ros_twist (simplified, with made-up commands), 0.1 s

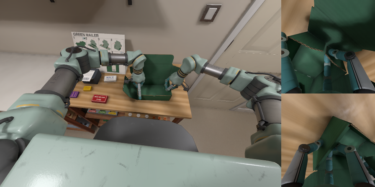R 523 -145 902, -3 31 -95, -9 95 31, 11, tips 0 -23 151, 6 7 141, -5 7 141. L 516 69 897, -5 -1 -100, 30 95 -2, 66, tips 0 10 145, 93 -55 131, -2 -4 141. Base. Head 6 56. Camera 95 7 1457, 55 6 -84, 11 -99 0

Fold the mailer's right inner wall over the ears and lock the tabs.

right_twist: {linear: {x: -0.001, y: 0.009, z: -0.013}, angular: {x: -0.51, y: -0.06, z: 0.00}}
right_gripper: {position: 0.000}
right_thumb: {thumb_x: 0.000, thumb_y: 0.000, thumb_z: 0.000}
right_index: {index_x: 0.000, index_y: 0.000, index_z: 0.000}
right_middle: {middle_x: 0.000, middle_y: 0.000, middle_z: 0.000}
left_twist: {linear: {x: -0.003, y: 0.003, z: 0.002}, angular: {x: 0.00, y: 0.00, z: 0.00}}
left_gripper: {position: 0.051}
left_thumb: {thumb_x: 0.000, thumb_y: 0.000, thumb_z: 0.000}
left_index: {index_x: 0.000, index_y: 0.000, index_z: 0.000}
left_middle: {middle_x: 0.000, middle_y: 0.000, middle_z: 0.000}
cmd_vel: {linear: {x: 0.000, y: 0.000}, angular: {z: 0.00}}
head: {pan: 0.00, tilt: 0.00}
